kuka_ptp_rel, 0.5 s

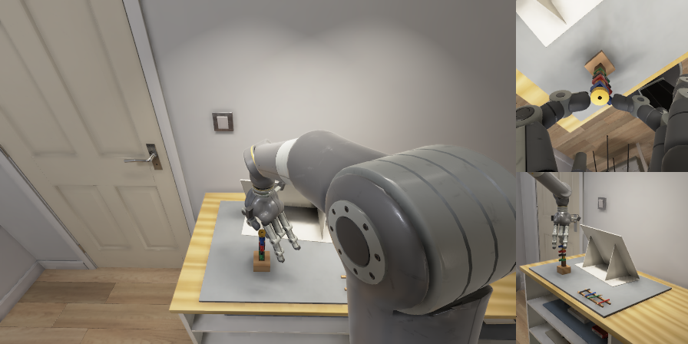R joints -43 12 -16 109 -16 70 130, 476 224 999, -1 -1 -100, -55 -83 1, 28, tips 0 -28 158, 30 110 169, 0 23 161, -30 97 176. Torso joints 689. Base. Camera 27 170 1574, 80 12 -59, 15 -99 0

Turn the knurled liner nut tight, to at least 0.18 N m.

PTP_REL {A1 5.82, A2 -0.43, A3 6.77, A4 0.26, A5 -1.95, A6 -1.00, A7 -52.32}
GRIP(28.8)
SET_thumb({thumb_x 0.0, thumb_y 1.4, thumb_z 0.0})
SET_index({index_x 0.0, index_y 9.9, index_z -9.0})
SET_middle({middle_x 0.0, middle_y -0.7, middle_z -0.9})
SET_ring({ring_x 0.0, ring_y 18.8, ring_z -13.1})
